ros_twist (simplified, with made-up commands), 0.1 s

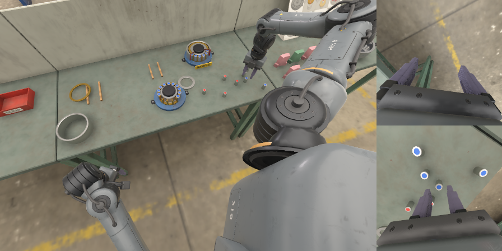R 42 -771 65, 0 0 -100, -95 32 0, 36. L 462 -35 85, 0 0 -100, 0 100 0, 94. Base. Head -73 64. Camera 178 -59 737, 12 -42 -90, -96 -29 0

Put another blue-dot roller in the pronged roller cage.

right_twist: {linear: {x: -0.001, y: -0.007, z: -0.035}, angular: {x: 0.00, y: 0.00, z: 0.00}}
right_gripper: {position: 0.036}
left_twist: {linear: {x: 0.000, y: 0.000, z: 0.000}, angular: {x: 0.00, y: 0.00, z: 0.00}}
left_gripper: {position: 0.094}
cmd_vel: {linear: {x: 0.000, y: 0.000}, angular: {z: 0.00}}
head: {pan: 0.00, tilt: 0.00}
